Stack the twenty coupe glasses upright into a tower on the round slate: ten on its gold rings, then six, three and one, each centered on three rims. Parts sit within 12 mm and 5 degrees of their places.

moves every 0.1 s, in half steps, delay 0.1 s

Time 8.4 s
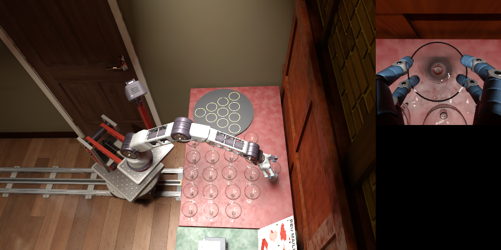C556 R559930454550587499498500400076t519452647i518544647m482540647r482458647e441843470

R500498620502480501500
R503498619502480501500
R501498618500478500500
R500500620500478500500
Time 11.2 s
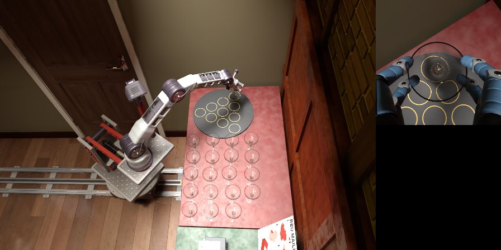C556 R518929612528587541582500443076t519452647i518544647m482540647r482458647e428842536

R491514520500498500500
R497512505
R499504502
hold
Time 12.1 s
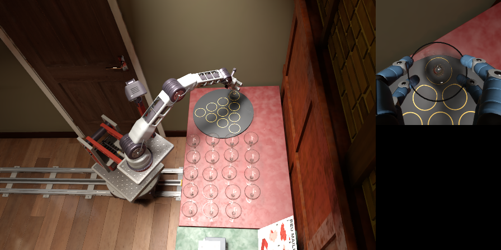C556 R517932616528587541583500444076t519452647i518544647m482540647r482458647e428844539

R500526496
R501520498
R500514500
hold
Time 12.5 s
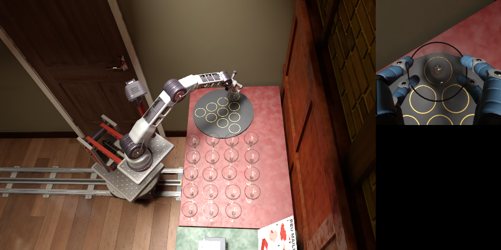C556 R517937616528587542583500444076t519452647i518544647m482540647r482458647e429846540

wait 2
R500502500t500507500i500486499m500489499r500514499
Rt500502500i500495500m500496500r500505500
Rt500499500i500501500m500501500r500499500
hold
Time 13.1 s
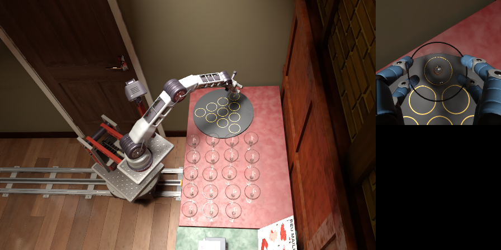C556 R517938616528587542583500444078t519451647i518545647m482541647r482456647e429846540

Rt500499500i500501500m500501500r500499500
Rt500499500m500501500r500499500
Rt500497500i500503500m500503500r500497500
Rt500493500i500508500m500508500r500492500
Rt500491500i500511500m500514500r500489500
R500496500t500490500i500512500m500516500r500487500
R500486500t500490500i500511500m500515500r500488500
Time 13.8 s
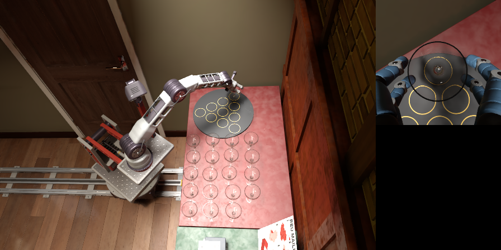C556 R517938616528587542583500444096t519442647i518554647m482551647r482447647e429846540

R501470498500502500500r500491500
R502450492497504501500t500498500
R505440473496506503500t500501500
R513450437496510503500t500502500
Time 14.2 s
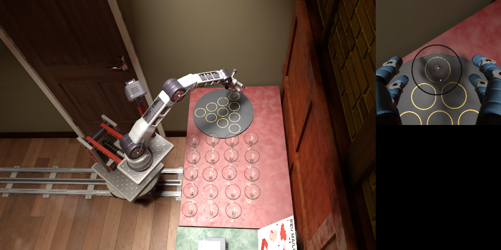C556 R517931615528587540582500443112t519435647i518563647m482563647r482437647e428844539

R518470401495512504500
R521482384493512505500
R521486384493512505500
R521490384493512505500
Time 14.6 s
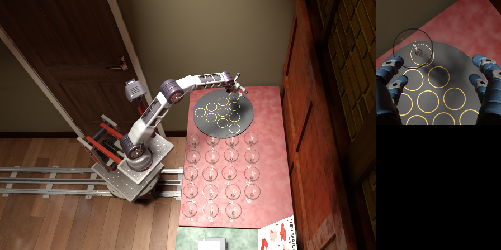C556 R520925595528589535577500437111t519436647i518563647m482563647r482437647e427836530

R521492384493514505500
R521496384492514507500
R521500384494514508500
R522502382494514508500
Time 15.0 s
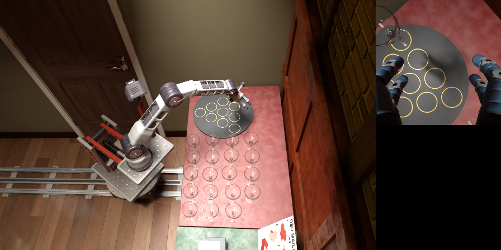C556 R525924572528592528571500430111t519436647i518563647m482563647r482437647e427831520

R519504383492516507500
R521510384492516507500
R521514384494514506500
R521516384494512506500
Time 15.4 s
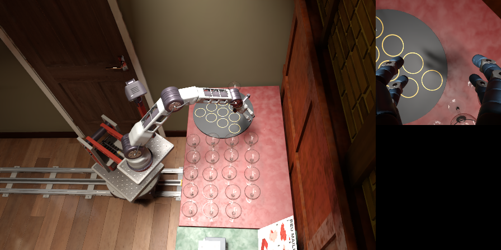C556 R529925548526594521563500423111t519436647i518563647m482563647r482437647e429829511

R520514386494512506500
R521516387494512506500
R520516390494512506500
R517512407495508504500
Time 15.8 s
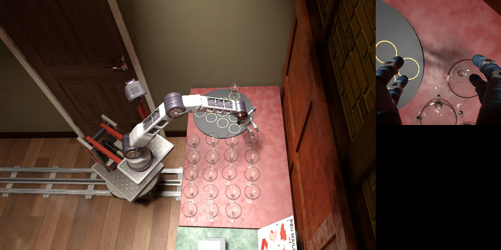C556 R533928525523596517557500418111t519436647i518563647m482563647r482437647e432831501

R512508430496506503500
R509506453499504502500
R506506472
hold
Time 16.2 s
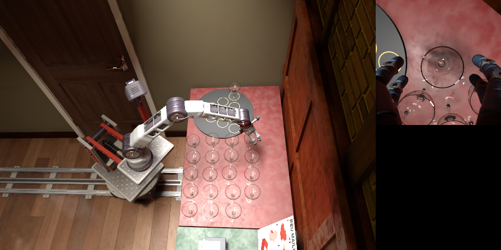C556 R535930511522597514553500415111t519436647i518563647m482563647r482437647e435832495

R499500497
hold
hold
R503516499t500501500
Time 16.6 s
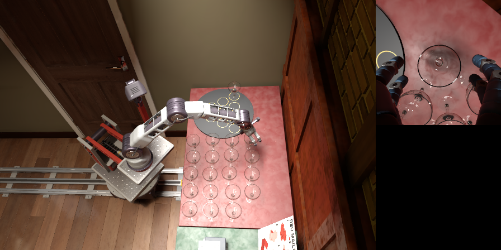C556 R535930510522597514553500415111t519436647i518563647m482563647r482437647e435833494

R504530497t500504500i500497500m500497500r500503500
R502542496t500508500i500494500m500494500r500506500
R498538499t500510500i500490500m500491500r500509500
R500534500t500509500i500489500m500489500r500511500
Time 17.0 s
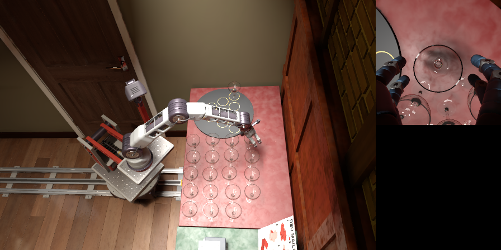C556 R536935510522597514553500415104t519440647i518561647m482561647r482439647e437834494

R500522500t500506500i500489500m500489500r500511500
R500510500t500505500i500489500m500489500r500511500
Rt500505500i500490500m500489500r500511500
Rt500506500i500496500m500496500r500504500
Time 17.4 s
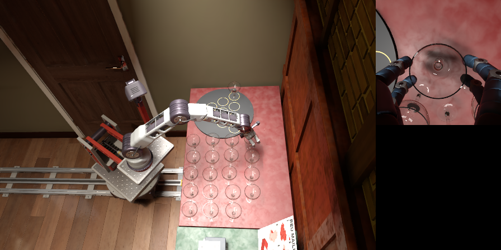C556 R535940510522597514553500415080t519450647i518546647m482547647r482453647e438836494

Rt500507500i500501500m500496500r500499500
Rt500497500i500497500r500503500
Rt500501500i500489499m500490499r500510499
Rt500506500i500481498m500483498r500517498
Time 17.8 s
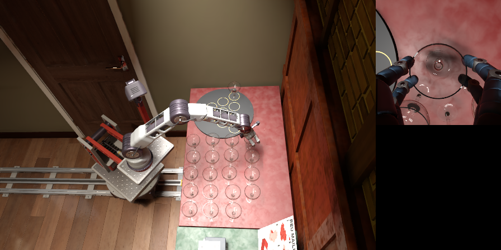C556 R535940510522597514553500415077t519452647i518546647m482543647r482455647e438836494

R500494500t500511500i500481498m500482498r500518498
R500484500i500483498m500485498r500519498
R500466504t500510499
R499448511m500485498
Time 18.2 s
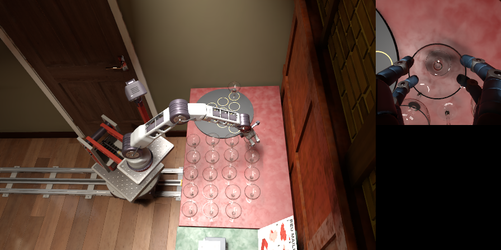C556 R535938510522597514553500415074t519453647i518543647m482540647r482456647e438836494

R493446535500496500500
R484464569499490502500
R476484596499486502500
R474494604500486500500
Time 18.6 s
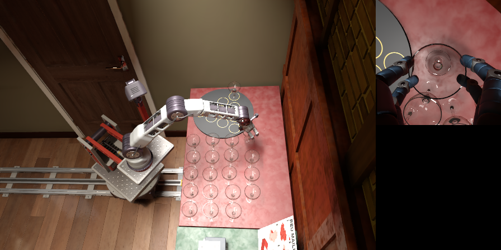C556 R533930519521597515557500418074t519453646i518543647m482540647r482456647e435832497

R472498605500484500500
R473500606500484500500
R474500604500482500500
R474500604500482500500
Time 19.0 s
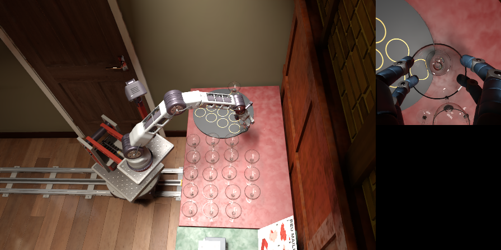C556 R528929541519597516565500424074t519453646i518543647m482540647r482456647e432832507

R474502604502482501500
R474502604502482501500
R475502602502482501500
R474500604501482498500
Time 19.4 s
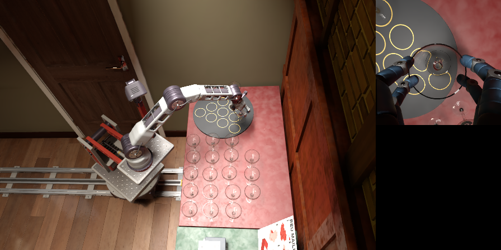C556 R523930562517597519575500433074t519453646i518543647m482540647r482456647e431834516

R474502604501484498500
R474502604500486500500
R478502593500488500500
R482504577500492500500
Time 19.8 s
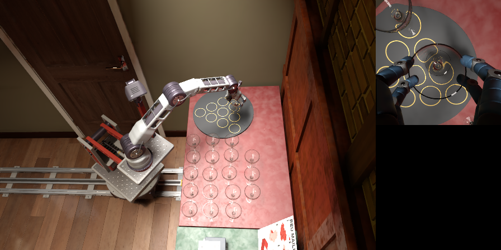C556 R517930583515597521581500442074t519453646i518543647m482540647r482456647e430837526

R486506552
R492514528502498501500
R497514510
hold
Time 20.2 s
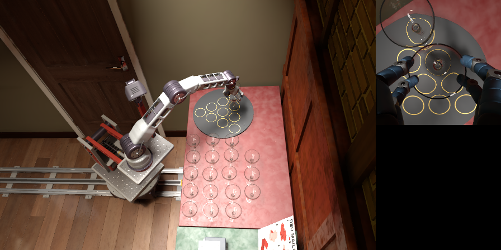C556 R515932592514597521583500444074t519453646i518543647m482540647r482456647e430841532

hold
hold
R502510501
R501520503
R501524503
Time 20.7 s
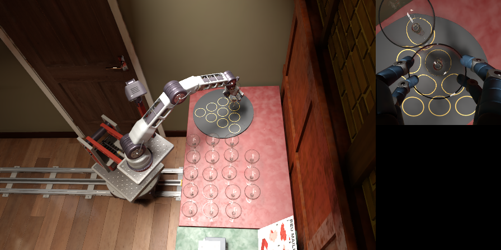C556 R515933592514597522583500444074t519453646i518543647m482540647r482456647e430842533

R500516500
hold
hold
hold
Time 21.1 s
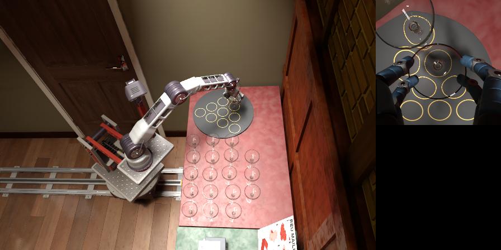C556 R515937592514597522583500444074t519453646i518543647m482540647r482456647e431843533

R500500500t500504500i500491499m500492499r500509499
R500502500t500499500i500500501m500499500r500500501
Ri500501500m500501500r500499500
hold
Rt500499500i500501500m500501500r500499500
Rm500501500
Rt500495500i500505500m500505500r500495500
Rt500492500i500509500m500512500r500492500
Rt500490500i500511500m500514500r500489500
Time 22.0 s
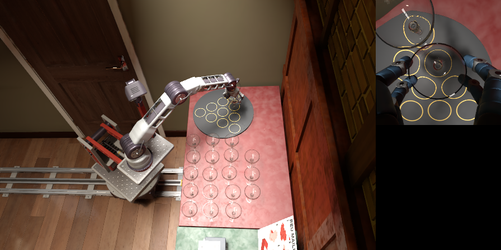C556 R515937592514597522583500444080t519450646i518546647m482543647r482453647e431843533

R498500499t500490500i500512500m500514500r500489500
R493498492500502500500t500491500i500511499m500512499r500490499
R483494480500506500500t500495500
R471488464498512499500t500499500m500504500
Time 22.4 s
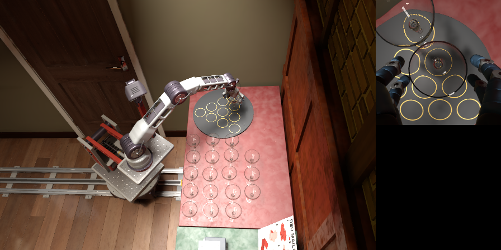C556 R515937591514597522583500444109t519436647i518561647m482561647r482439647e431843533

R456486450497518501500r500498500
R444480434496524503500
R435478422498530504500
R432476419496534503500
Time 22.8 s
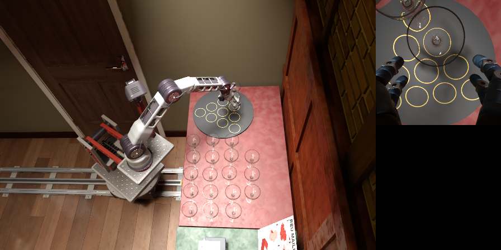C556 R505934580516597518574500433111t519437647i518564646m482564647r482436647e424832528

R432478419495536504500
R450484440495528504500
R476492469498516504500
R495502493499504502500
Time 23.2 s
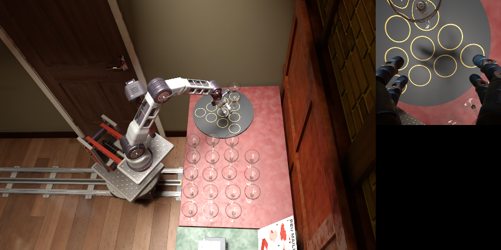C556 R494930567518597513559500419111t519437647i518564646m482564647r482436647e413820520

hold
R502500501
hold
hold
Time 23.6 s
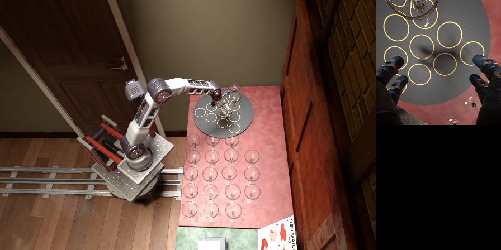C556 R494930566518598513558500418111t519437647i518564646m482564647r482436647e413819519

R501500498 B499500501
R502500492500502500500 B499500502
R505500487 B499499504
R509500480500502500500 B498499506
R511500476500504500500 B497498509
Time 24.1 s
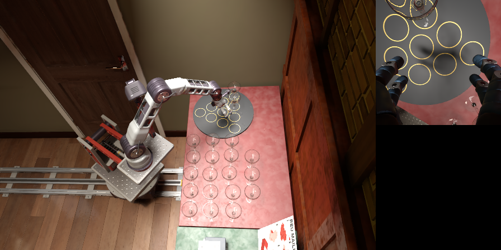C556 R494930566518598513557500418111t519437647i518564646m482564647r482436647e413819519

R512500470 B497498511
R513500459500506500500 B497497513
R516500456500506500500 B496497515
R517500450500508500500 B495497517
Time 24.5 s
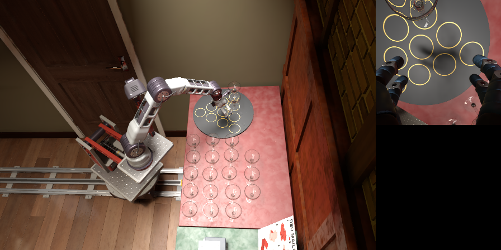C556 R494930566518598513557500418111t519437647i518564646m482564647r482436647e413819520

R519500448500508500500 B494497519
R522500441500508500500 B494496520
R523500437500508500500 B494496521
R525500433498510499500 B494496523
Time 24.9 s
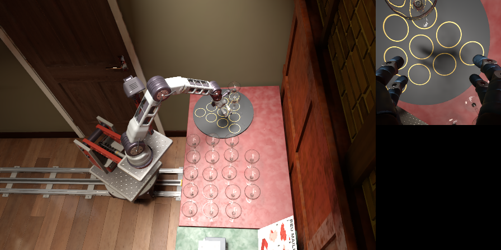C556 R494930566518598513557501418111t519437647i518564646m482564647r482436647e412818522

R525500430498510499500 B493496524
R524500427500510500500 B492496525
R525500424500510500500 B492496525
R527500423500510500500 B492496525
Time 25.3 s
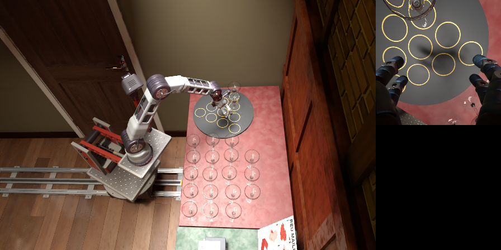C556 R494930565518598513557500418111t519437647i518564646m482564647r482436647e412817524

R527500422500512500500 B492496526
R527500422500512500500 B492496526
R527500421498510499500 B492496526
R525500422497510500500 B492497525
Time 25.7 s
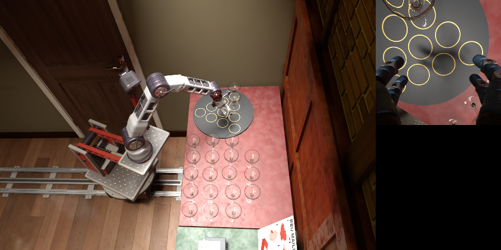C556 R494930565518598513557501418111t519437647i518564646m482564647r482436647e411817527

R524500425499510501500 B492497525
R524500427500510500500 B492497524
R523500427500510500500 B492497523
R521500431500510500500 B493497522
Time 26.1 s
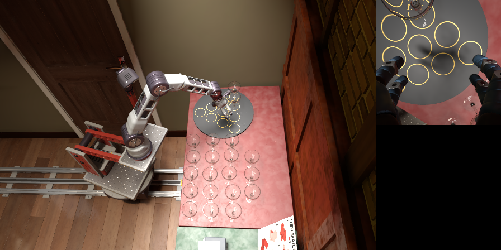C556 R495930564518598513557500418111t519437647i518564646m482564647r482436647e411816530

R522500434500508500500 B493498521
R520500440500508500500 B494498520
R519500447499508499500 B494498518
R517500450499506499500 B495498516
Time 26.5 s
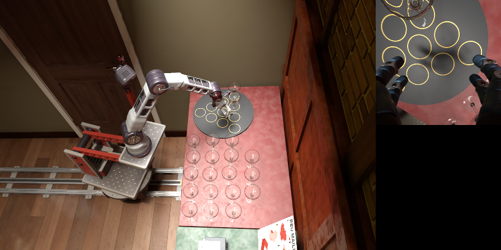C556 R494930564518598513557501418111t519437647i518564646m482564647r482436647e410816532

R513500457500504500500 B495499514
R512500461500504500500 B496499512
R511500470500504500500 B497499510
R509500477500504500500 B498499508
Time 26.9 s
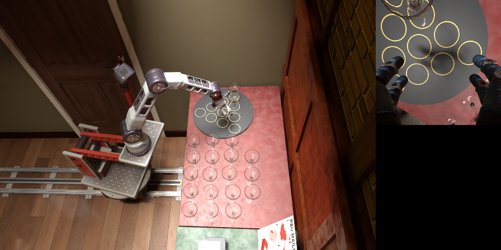C556 R495930564518598513557500418111t519437647i518564646m482564647r482436647e409816534

R506500482 B498500506
R504500489
hold
hold
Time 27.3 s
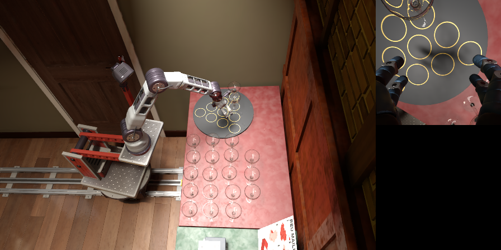C556 R495930564518598513557500418111t519437647i518564646m482564647r482436647e409816534

hold
R495498491500502500500
R491496479500506500500
R483492460498512501500
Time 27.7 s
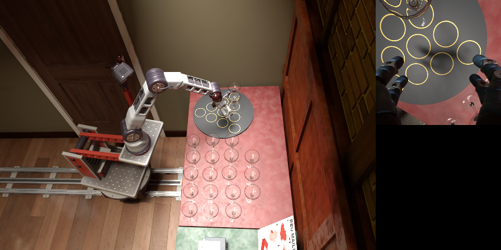C556 R494930563518598513556500417111t519437647i518564646m482564647r482436647e409816534

R478488443498518501500
R470486427498526504500
R467486419498532504500
R467492416498536504500
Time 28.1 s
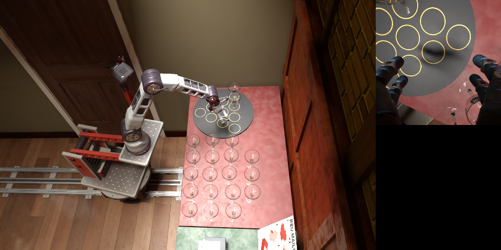C556 R489928551518598509544501410111t519437647i518564646m482564647r482436647e404812530

R467496416498536504500
R468502418497536505500
R467502419497536505500
R465508418498536504500
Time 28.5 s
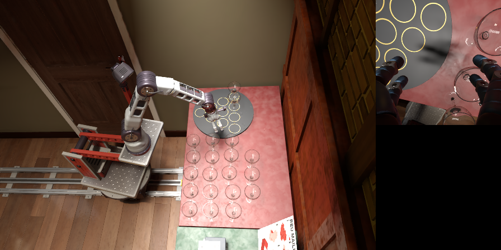C556 R483927536517598505523501403111t519437647i518564646m482564647r482436647e398809524

R467512416498534504500
R470516424498528504500
R474512439500520503500
R482508458500512503500
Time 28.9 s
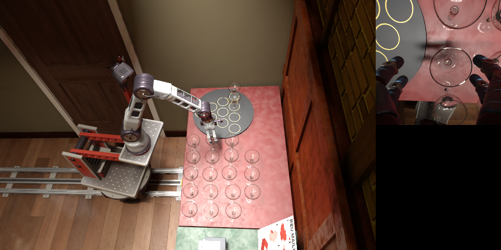C556 R476930518515599500498500400111t519437647i518564646m482564647r482436647e395807518

R490506475498508501500
R496504488
hold
hold
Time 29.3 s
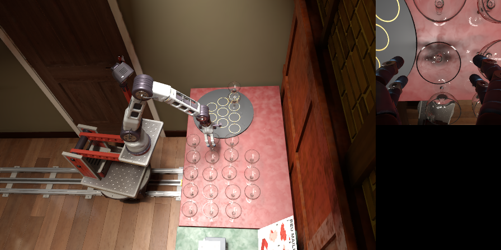C556 R474931513514599499493500400111t519437647i518564646m482564647r482436647e395807516

hold
hold
hold
R502500499
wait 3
R502514499t500504500i500495501m500497500r500504500
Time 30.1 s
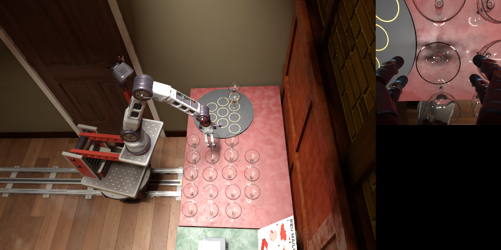C556 R474931513514599499493500400111t519437647i518564646m482564647r482436647e395807516

R502526499t500508500i500492501m500494500r500507500
R502536499t500511500i500489500m500491500r500510500
R503534500t500509500i500489500m500489500r500511500
R500530500t500506500i500489500m500489500r500511500
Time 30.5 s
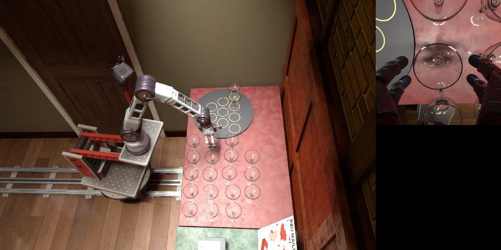C556 R475936513514599499493500400093t519446647i518555647m482557647r482444647e398808516

R500520500t500504500i500489500m500489500r500512500
Rt500505500i500490500m500489500r500511500
R500504500t500506500i500495500m500495500r500505500
Rt500507500i500501500m500495500r500499500
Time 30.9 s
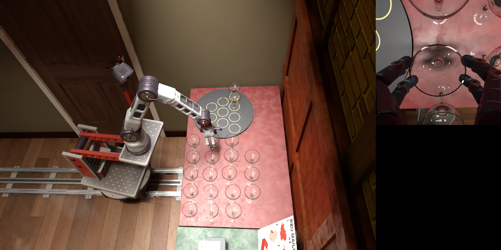C556 R475940513514599499493500400078t519451647i518545647m482545647r482455647e401810516

Rt500498500i500496500r500504500
Rt500502500i500488499m500489499r500512499
Rt500507500i500480498m500482498r500519498
Rt500510500m500482498r500520498
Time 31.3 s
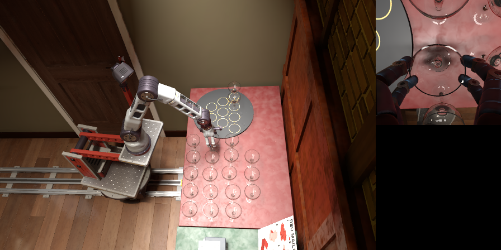C556 R475940513514599499493500400075t519452647i518543647m482543647r482455646e401810516

R500494500m500484498
R500484500
R502466506
R504448512
R510446538
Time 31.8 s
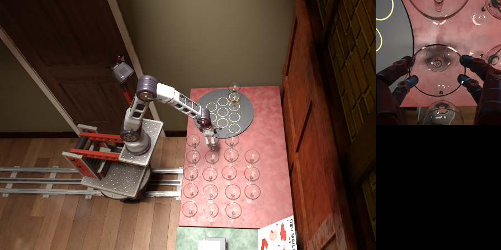C556 R475937513514599499493500400074t519452647i518542647m482542647r482456646e399809516

R516462572
R520478599
R522486608
R523490609
